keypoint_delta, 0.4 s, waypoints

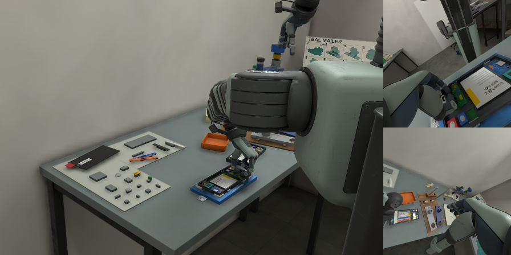R 290 216 1161, 0 100 0, -9 0 100, 81, tips 13 -10 103, 18 89 104, 3 90 105, -11 90 102. L 182 598 1079, -18 95 -26, -81 0 58, 0, tips 14 -29 90, 15 -46 92, 6 -37 54, -8 -36 48. Base. Camera 618, 2 38 92, 100 -5 0

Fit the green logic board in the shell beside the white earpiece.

R500500500500500500500500500 L494501508507500490514496485t500495498i500504498m500500500r500500500 B500500500
